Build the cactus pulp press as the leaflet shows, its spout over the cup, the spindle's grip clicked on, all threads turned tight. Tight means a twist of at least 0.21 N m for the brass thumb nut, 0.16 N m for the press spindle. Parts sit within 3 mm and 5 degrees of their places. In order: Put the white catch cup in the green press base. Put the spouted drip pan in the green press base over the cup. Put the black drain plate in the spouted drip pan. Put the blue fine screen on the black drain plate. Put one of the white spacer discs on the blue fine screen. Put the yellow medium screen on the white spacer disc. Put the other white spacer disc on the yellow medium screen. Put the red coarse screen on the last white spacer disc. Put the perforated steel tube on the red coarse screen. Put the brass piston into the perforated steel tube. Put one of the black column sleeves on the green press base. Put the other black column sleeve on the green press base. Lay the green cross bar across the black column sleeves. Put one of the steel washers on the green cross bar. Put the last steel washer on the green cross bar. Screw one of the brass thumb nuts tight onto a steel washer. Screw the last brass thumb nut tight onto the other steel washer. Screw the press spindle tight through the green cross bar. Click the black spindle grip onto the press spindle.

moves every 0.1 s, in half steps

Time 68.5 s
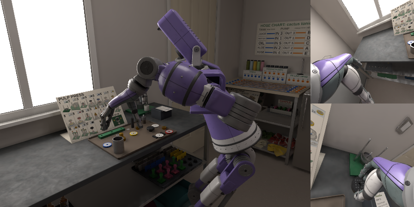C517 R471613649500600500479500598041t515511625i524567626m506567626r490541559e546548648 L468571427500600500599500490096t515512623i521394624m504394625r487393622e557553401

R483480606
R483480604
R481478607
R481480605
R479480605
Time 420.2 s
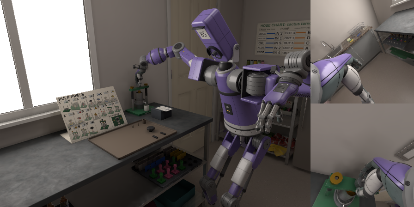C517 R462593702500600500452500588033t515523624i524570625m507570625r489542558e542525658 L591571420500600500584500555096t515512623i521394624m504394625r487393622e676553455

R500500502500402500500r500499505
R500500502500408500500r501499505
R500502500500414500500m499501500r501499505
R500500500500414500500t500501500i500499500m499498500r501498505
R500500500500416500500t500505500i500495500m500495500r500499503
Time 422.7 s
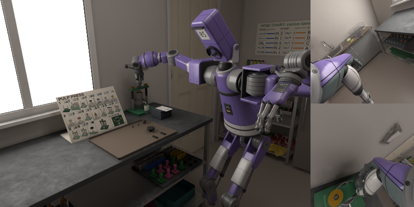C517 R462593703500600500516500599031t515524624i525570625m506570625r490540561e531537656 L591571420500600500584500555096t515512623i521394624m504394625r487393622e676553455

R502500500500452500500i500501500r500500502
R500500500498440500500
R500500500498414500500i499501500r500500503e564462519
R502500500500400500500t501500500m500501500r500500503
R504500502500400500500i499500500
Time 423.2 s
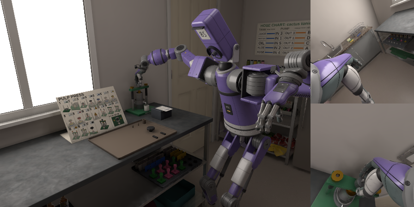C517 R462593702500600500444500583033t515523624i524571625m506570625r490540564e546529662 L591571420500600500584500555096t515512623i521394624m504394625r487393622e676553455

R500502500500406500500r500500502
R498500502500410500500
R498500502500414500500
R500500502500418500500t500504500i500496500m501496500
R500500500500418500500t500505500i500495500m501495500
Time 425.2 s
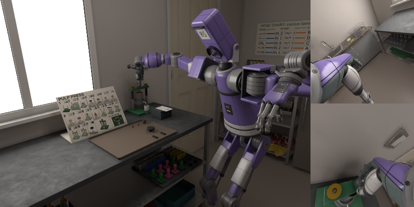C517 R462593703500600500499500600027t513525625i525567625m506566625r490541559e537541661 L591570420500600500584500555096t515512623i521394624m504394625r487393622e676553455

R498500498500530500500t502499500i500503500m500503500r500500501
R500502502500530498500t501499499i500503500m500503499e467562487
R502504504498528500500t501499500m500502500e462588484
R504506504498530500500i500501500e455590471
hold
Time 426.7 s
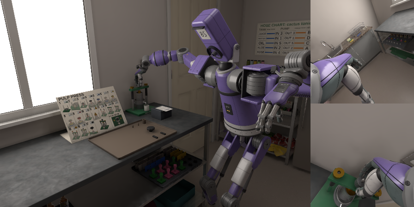C517 R462593702501600500435501576033t515522625i524571625m506571625r490540564e549535665 L591571420500600500584500555096t515512623i521394624m504394625r487393622e676553455

R500500500500404500500r500500502
R500500502500410502500
R498500502498412502500t500504500i500498500m500497500
R498500502498416500500t500506500i500496500m500495500
R498500500500420500500t500506500i500496500
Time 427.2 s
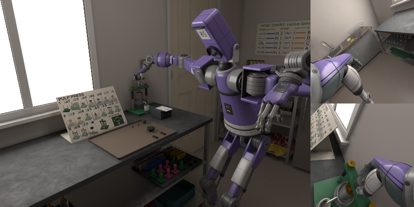C517 R462593703500600499400500506028t515526625i524569625m506568625r490540566e552546668 L591570420500600500584500555096t515512623i521394624m504394625r487393622e676553455

R500500498502428500500i500496500m500496500
R500500498502456500500t500506498i500498499m500498499
Rt501514496i499495499m500495498r500500497
Rt502521494i499493498m500492497
R502500500500500500500t501515496i499495499m500495498r500500497
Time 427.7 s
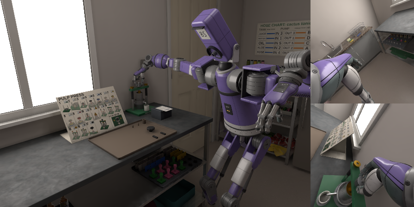C517 R462593703500600500402500479025t515528624i524568625m506567625r490541563e542551665 L591570420500600500584500555096t515512623i521394624m504394625r487393622e676553455

R500500498m500494498r500500497
Rr500500497
R500500500500506500500
R500500500500534500500t501515495i499493498m500493497r500500497
R500500500500564498500t501514497i499494499m500494498
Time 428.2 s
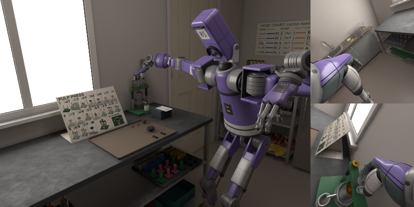C517 R462593703500600500400500496025t515527624i524567625m506567625r490541559e546550667 L591571420500600500584500555096t515512623i521394624m504394625r487393622e676553455

R500500500500578500500t501515496r500501497
R500500500500582502500t502516495i499493498m500493497e534438498
R500500500500588502500t502518495i499492498m500492497r500501498
R500500500500588500500t502520494m500491497r500501499
R498498500500590500500t502519494
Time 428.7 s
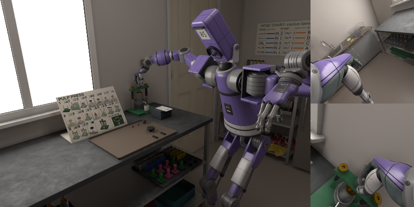C517 R462593702501600500426500567024t515528624i524568625m506567625r490542556e553534666 L591571420500600500584500555096t515512623i521394624m504394625r487393622e676553455

R498498500500594500500r500501499
R498498500500602502500
R498498500500604502500t501514497i499494499m500494498
R498498502500582502500t501504499i500498499m500498499
R500498502498556502500t501500500i500501500m500501500r500499501
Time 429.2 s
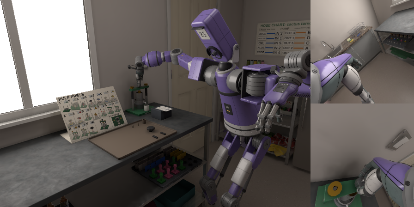C517 R462593702500600501497499600026t513526624i524567625m506567625r490543556e537535660 L591571420500600500584500555096t515512623i521394624m504394625r487393622e676553455

R500498502498544500500t502499500i500502500
R500500500498542500500t502499500i500503500m500502500
R502504500500542500500t501499500i500503500m500503500e457516476
R502504500500522500500i500502500
R500500500500490498500m500501500e508494503
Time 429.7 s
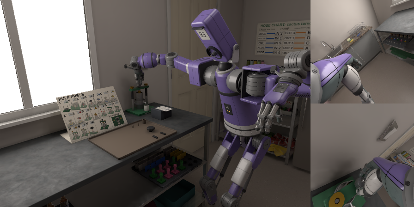C517 R462593702500600500526500597032t514524625i524570625m506571625r490542556e528541656 L591571420500600500584500555096t515512623i521394624m504394625r487393622e676553455

R500500500500466500500i500499500e532478517
R502500500500458500500t500499500r500500501
R502502500498458500500
R500500500500454500500
R500500500500430500500i500501500r500499503
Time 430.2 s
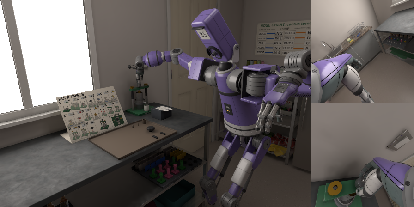C517 R462593702500600500484500599032t514523625i524569625m506570625r490542557e538535660 L591571420500600500584500555096t515512623i521394624m504394625r487393622e676553455

R502500502500404500500t501500500r500499505
R504500502498400500500r500499506
R502500502500404500500r500499505
R498500500500410500500r500500504
R498498500500412500500
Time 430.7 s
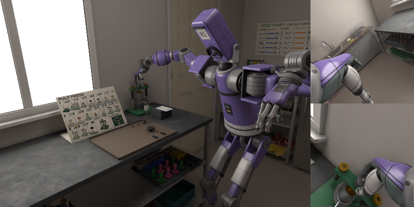C517 R462593702500600500414500551032t515523625i524570625m506570625r490540565e553535666 L591571420500600500584500555096t515512623i521394624m504394625r487393622e676553455

R500500500500416500500t500502500i500499500m500498500
R500500502500416500500t500506500i500496500m500495500r500500501
R498500502500418500500m500495500
R498500500500428500500i500496500m500496500
R500500498500484500500t500505499i499499500m500499499e488518497
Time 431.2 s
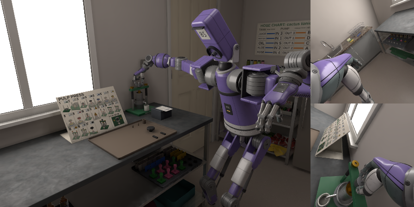C517 R462593703500600499401500486027t515525625i524567625m506566626r490540566e545549667 L591570420500600500584500555096t515512623i521394624m504394625r487393622e676553455

R502502498502542500500t501513496i499496499m500496498r500500497
R504500500502574500500t502522493i499494498m500493497
R502500498500582500500i499492498m500492497r500500497
R498500498500586500500i499489497m500489496r500500497
R498498498500590500500t503519494r500500497
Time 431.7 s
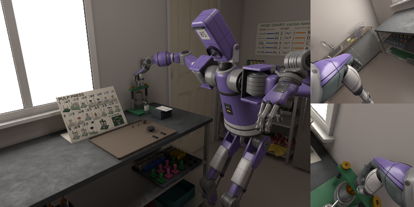C517 R462593703501600500411501546024t514528624i524568625m507567625r490541563e554539668 L591570420500600500584500555096t515512623i521394624m504394625r487393622e676553455

R498498498500592500500
R498500500500596500500i498491498m499490497r500500497e456486482
R496498500502604500500
R496498500502606500500t503514496i499494498m499493498
R498498500502586502500t501505499i500498499m500498499r500500501e434562487
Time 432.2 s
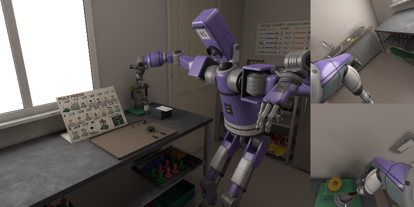C517 R462593702500600500488500599024t513527624i524567625m506566625r490541559e541538663 L591571420500600500584500555096t515512623i521394624m504394625r487393622e676553455

R498498502500560502500t501500500i501501500m501501500r500500502
R498498502500550500500t501499500i500502500m501502500e448590483
R502500504500550498500t502499500i500503501m501502500
R504506502500536498500t501500499i500504500m500503499
R504508500500498498500i500501500
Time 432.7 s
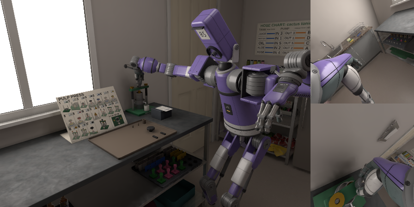C517 R461593703499600500525500597031t514524624i524570625m507569625r490541561e527559657 L591571420500600500584500555096t515512623i521394624m504394625r487393622e676553455

R502500500502468498500m500501500e547424527
R504496496500454498500t501501500
R504500498496454500500e548424517
R500502500498440500500
R500502500498416500500
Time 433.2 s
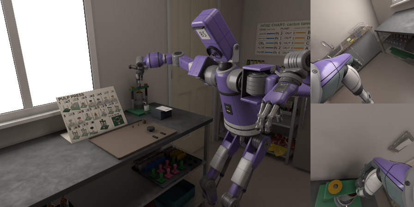C517 R462593702500600501479499598031t515524624i524570625m507570625r490541561e540540663 L591571420500600500584500555096t515512623i521394624m504394625r487393622e676553455

R504500500498398498500
R504498502498396500500t499500500
R502500502498402500500t500499500r500500501
R500500502500408502500r500500502
R498498502500408502500i500501500r500500503
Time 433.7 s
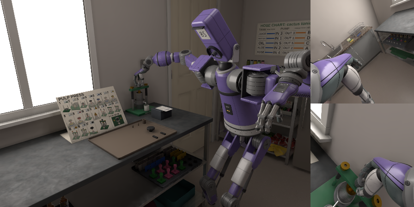C517 R462593703500600500410500544032t514523624i524570625m507570625r490541562e554538667 L591571420500600500584500555096t515512623i521394624m504394625r487393622e676553455

R498498500500414500500t501504500i499496500m499495500r500500505
R498500500500414500500e462560498
R498500500500416500500
R500500498500458500500t500499500i499500500m500499500
R502502498500526500500t500508498i500497499m500497498r500500499
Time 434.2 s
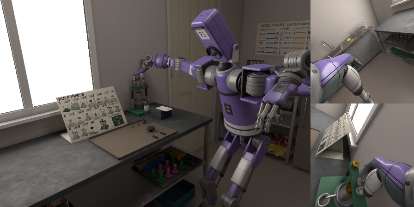C517 R462593703500600500400500491028t515524624i523568625m506566625r490541566e545551667 L591570420500600500584500555096t515512623i521394624m504394625r487393622e676553455

R504500500502568500500t501517496i500494499m500494498r500500497e556472518
R502500500500580500500t502521495i499491498m500492497
R500500500500586500500t503518495i499490497m500490496r500500497
R500500500500588500500t503518495i498489497m500489496r500500497
R500500500500592502500
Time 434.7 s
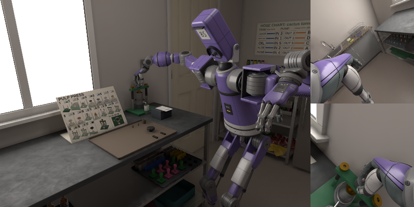C517 R462593702501600499422501562024t514528624i524567625m506566625r490541562e554540668 L591571420500600500584500555096t515512623i521394624m504394625r487393622e676553455

R498500500500594502500r500500497
R498500500500600500500r500500497
R496498500502608500500t503516496i499491498m499492498
R498498500502600500500t501507498i500496499m500497499r500500501e419564478
R498498502500584502500t501500500i500501500m500501500
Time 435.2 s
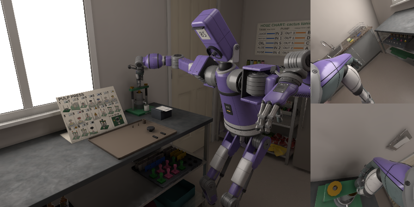C517 R462593702500600500499500600026t513526624i524566625m506566626r490541560e539545663 L591571420500600500584500555096t515512623i521394624m504394625r487393622e676553455

R500500504500572502500t501500500i500502500
R504504502t501500499i500504500m500502499
R502506498500486498500t502500499i500504500m500503499e515482512
R500500500500444498500i500502500m500503500
R506500499498428498500
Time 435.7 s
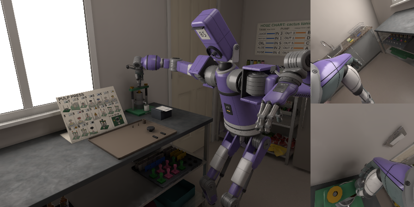C517 R462593703500600501498499600032t515523624i524570625m506570625r490541561e535550662 L591570420500600500584500555096t515512623i521394624m504394625r487393622e676553455

R502500498498408500500t500501500
R500502498498396500500
R502502500496394500500r500500501
R502500500496398500500
R500498500498404502500r500500503
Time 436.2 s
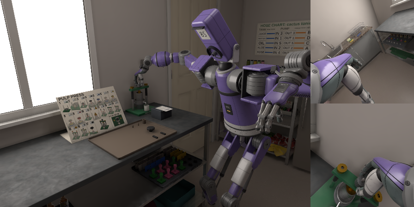C517 R463594702501600500421501561032t515524624i524570625m506570625r490541561e553539667 L591571420500600500584500555096t515512623i521394624m504394625r487393622e676553455

R498498500500408502500t500499500
R498498500500410502500t500503500i500496500m500496500r500500504
R498500500498414502500m500495500
R498498502498418500500i500501500m500495500
R498500500500452500500t500503501m500501500
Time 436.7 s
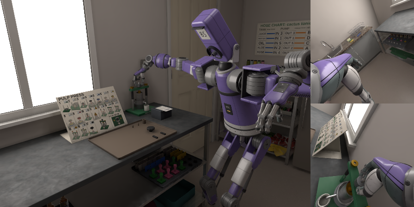C517 R462593703500600499401500489028t515525624i524570625m506567626r490541566e547550667 L591570420500600500584500555096t515512623i521394624m504394625r487393622e676553455

R500502498500516500500t500502500i499497499m500498499
R502500500502564500500t501510498i499493499m500496498r500500498
R502500498500582500500t502515495i499490498m500492497r500500497
R500498498500586502500t502516495i499491498m500491497
R500498498500588502500t503517495i499490498m500490497r500500497
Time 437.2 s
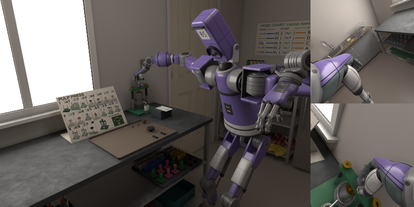C517 R462594703500600499412501547024t514527624i524567625m506566625r490541563e554542668 L591570420500600500584500555096t515512623i521394624m504394625r487393622e676553455

R500498498502590500500r500500497
R498498498500594500500
R498498498500602500500t503517495i498490497m499490496r500500497
R496498498502608500500t503516496i499491498m499491497
R498498500502594500500t501507498i499496499m500496498r500500499
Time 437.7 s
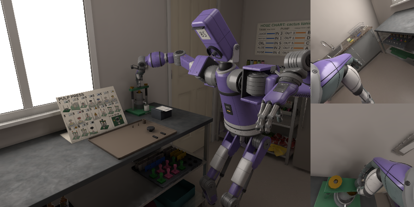C517 R462594702500600500482500598024t513527624i524566625m506566625r490541559e543538663 L591570420500600500584500555096t515512623i521394624m504394625r487393622e676553455

R498498500502570500500t501500500i500501500m501500500r500500502
R498498502502558500500t501499500i500502500m501501500r500500502e444588482
R500498504500554500500t502499500i500503500m500502500
R502504500500538500500t502499500i500503500m500503500
R504508498500500498500m500502500
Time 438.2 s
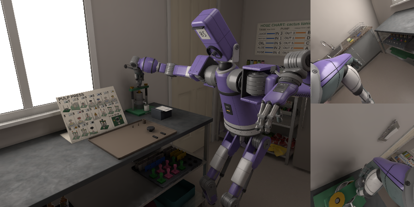C517 R461594703499600500525500597031t514524624i524570625m507569625r490541561e527559657 L591571420500600500584500555096t515512623i521394624m504394625r487393622e676553455

R502500500502464498500e551420529
R504496498500450498500t500501500m500501500
R504502500498448500500e554420517
R500500500498428500500
R502500500498404498500r500500501
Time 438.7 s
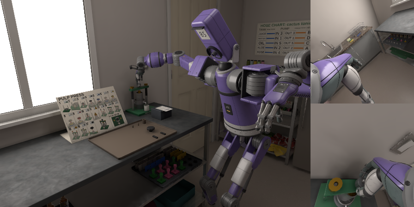C517 R462593702500600500472500596031t514524624i524570625m507570625r490541561e541539663 L591571420500600500584500555096t515512623i521394624m504394625r487393622e676553455

R504500502498396500500
R502500502498398500500r500500501
R500500500498404500500t500499500r500500502
R498498500500408502500t501499500r500500503
R500498502500410502500t501501500i500499500m499498500r500500504
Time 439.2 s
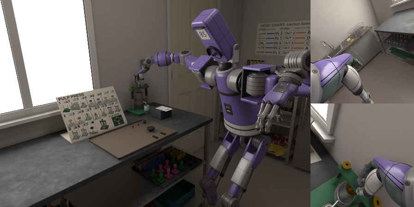C517 R462593702501600500408500538032t514523624i524570625m507570625r490541564e554539668 L591571420500600500584500555096t515512623i521394624m504394625r487393622e676553455

R500500502500414500500t501505500i500496500m499495500
R498500502500418500500m500495500
R498500500500422500500i500501500m500499500
R500500496500450500500t500504499i499498499m500498499
R500502496t501512497i499494499m500495498r500500497
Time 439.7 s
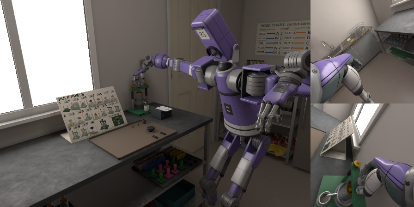C517 R462593702500600499402500479027t515526624i523569625m506568626r490541566e542551666 L591570420500600500584500555096t515512623i521394624m504394625r487393622e676553455

Rt502519494i499491498m500491496
Rt502519494i499492498r500500497
R500500500500506500500t502519494i499491497m500490496r500500497
R500500502500534500500i499491498r500500497
R500500502500564500500
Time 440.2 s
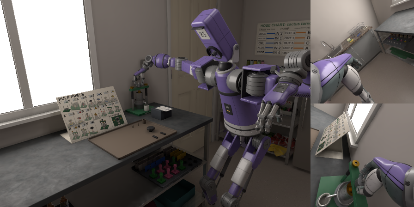C517 R462593703501600500400501496024t515527624i524567625m507567625r490541561e546550667 L591571420500600500584500555096t515512623i521394624m504394625r487393622e676553455

R502500500500578500500t502520494m499491497r500500497
R500500500500584502500
R500500500500586502500
R500500500500590500500r500501498
R500500500500594500500e470466481
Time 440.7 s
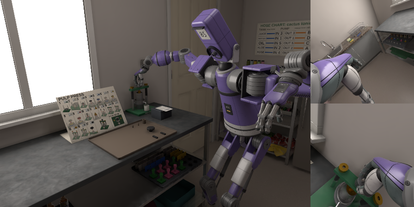C517 R462594702501600500426501567024t515528624i524567625m506567625r490541558e553536666 L591571420500600500584500555096t515512623i521394624m504394625r487393622e676553455

R500500500500598500500
R498500502500606500500r500501499
R498498502500602500500t501512497i499494499m500493498
R500500502500580502500t500503500i500499500m500499500e438554488
R500500502500556502500t501500500i500501500m500501500r500499501e455564493
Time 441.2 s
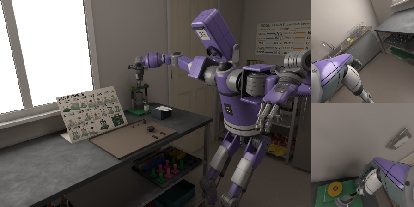C517 R462593702500600500498500600026t514526624i524567625m506567626r490542556e538541662 L591571420500600500584500555096t515512623i521394624m504394625r487393622e676553455

R500498502500542500500t501499500i500502500m500502500e459574490
R500500502500540500500i500503500m500503500
R502504502500542500500t501500499e444598468
R502508500500518498500
R496502496500482500500e522462516
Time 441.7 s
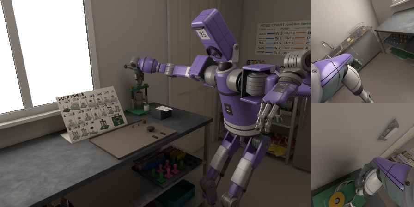C517 R462594703500600500524500597031t515524624i524570625m506570626r490541557e527560657 L591571420500600500584500555096t515512623i521394624m504394625r487393622e676553455

R500498500502458500500r500500502
R504498498498454500500e550402521
R502500498496450500500r500500501
R498500498498430500500
R500502500498406500500
